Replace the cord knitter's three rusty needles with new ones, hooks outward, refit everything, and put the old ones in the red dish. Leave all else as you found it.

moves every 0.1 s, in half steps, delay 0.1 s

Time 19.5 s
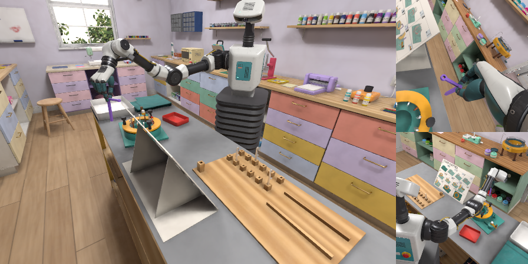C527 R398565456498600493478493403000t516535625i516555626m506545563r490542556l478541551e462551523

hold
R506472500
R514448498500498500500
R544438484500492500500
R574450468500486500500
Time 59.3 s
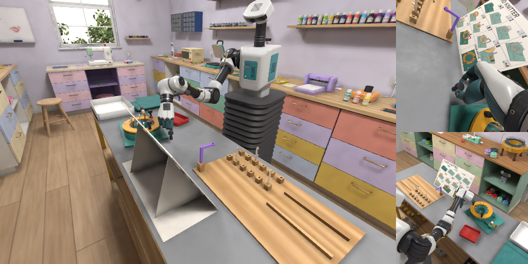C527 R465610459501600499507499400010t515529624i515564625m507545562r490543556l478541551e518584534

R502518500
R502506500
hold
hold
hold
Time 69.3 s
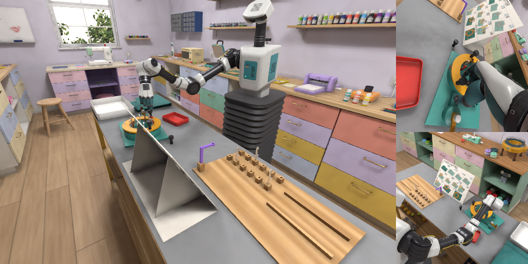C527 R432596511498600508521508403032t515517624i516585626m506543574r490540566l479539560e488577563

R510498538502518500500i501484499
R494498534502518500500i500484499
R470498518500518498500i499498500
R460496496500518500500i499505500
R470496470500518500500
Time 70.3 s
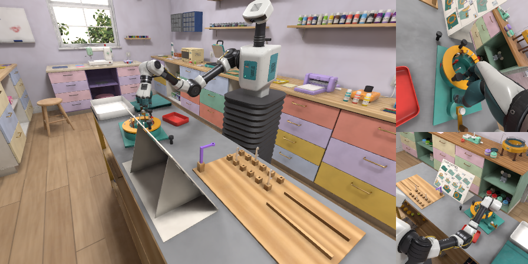C527 R429596509501600508488508401031t515517624i513582625m506543574r490540566l479539560e490581563

R536498500500516500500i503495500
R532498508500516500500i503491500
R526498518502516498500i503488500
R524500524502516498500i502486500
R524500530502518500500i501484499
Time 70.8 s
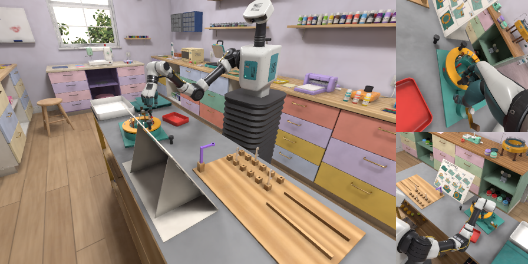C527 R437596511502600508473508404029t515517624i517577626m506543574r490540566l479539560e495588566

R510498534502518500500i500486499
R482496532500518500500i499499499
R462496516500518500500i498505500
R460498488500518500500i498506500
R476496468500518500500
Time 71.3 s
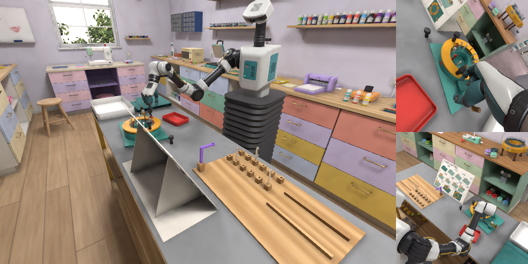C527 R430596514504600507458509410027t515517624i515575625m506543574r490540566l479539560e494588569

R502496464500518500500i500502500
R520494470500516502500
R524494476500516502500
R528496478500516500500i502500501
R534496484500516500500
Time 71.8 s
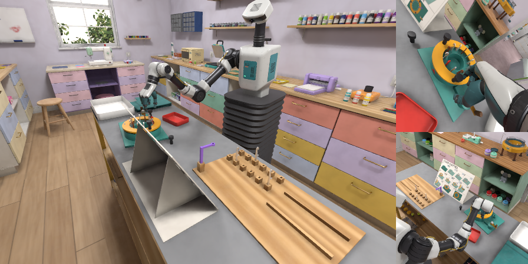C527 R432596508505600507444508417031t515517624i513582625m506543574r490540566l479539560e498589560

R536496494500516500500i503493500
R534498506500516498500i503489500
R532500514502516498500i502486499
R532500516502518500500i501484499
R522500524502518500500i500485499
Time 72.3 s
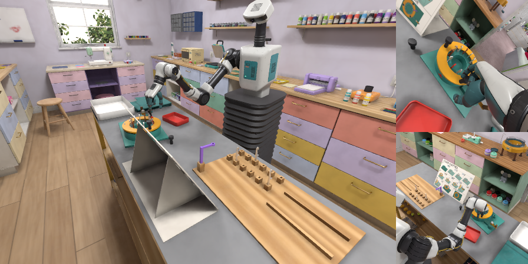C527 R440596508506600506432508427027t515517624i517574625m506543574r490540566l479539560e505594558

R498498536500518500500i499499500
R476496534500518500500i498505500
R460496510500516500500
R464496484502516500500i499504500
R484496468502518500500
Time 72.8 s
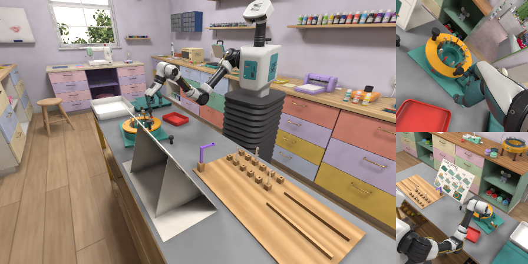C527 R434596513507600505422509439027t515517624i515575625m506543574r490540566l479539560e502593560

R504496464500518500500
R512496468500518500500
R518496472498516500500
R524496476500516502500
R530496482500516500500i503492500
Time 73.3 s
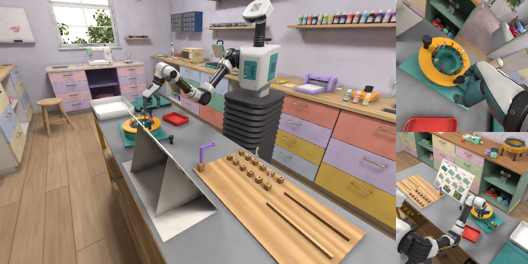C527 R435596505507600504411508454032t515517624i513586625m506543574r490540566l479539560e507591551

R532498490500516500500i504489500
R536498498500516500500i503485500
R540498502500516500500i501483500
R534498502502514498500i500484499
R518498500i499497500
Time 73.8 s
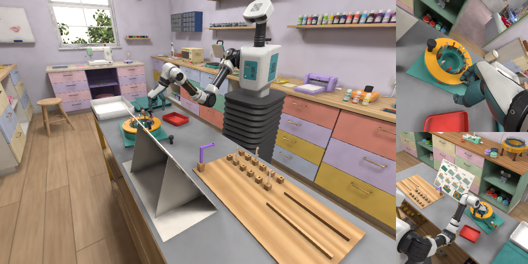C527 R443595504508600503406508466025t515517624i517570625m506543574r490540566l479539560e514593546

R504498498500502500500i499505500
Ri498507500
Ri499505500
R504496512500504500500
R502496534500510500500
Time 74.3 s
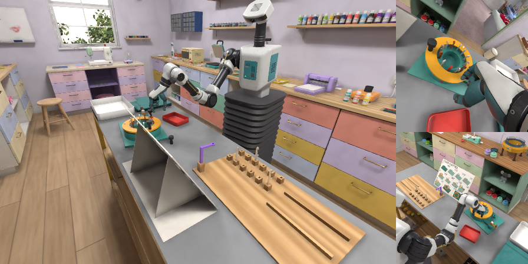C527 R443596505508600502405509469028t515517624i515576625m506543574r490540566l479539560e514593546

R488496544500516500500
R468496530500518500500
R460496504502518500500
R472496478502518500500
R490496468500518500500
